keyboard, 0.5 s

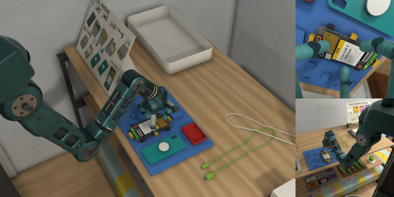R -20 974 856, 0 100 0, -93 0 -38, 56, tips 0 -37 144, 31 18 144, -31 18 143. Base. Camera 1041, -4 70 71, 100 5 0

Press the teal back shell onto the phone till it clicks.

> d24 f19 s79 e21 x9 thumb 0 1 -1 index -1 -1 -1 middle 1 -1 -1
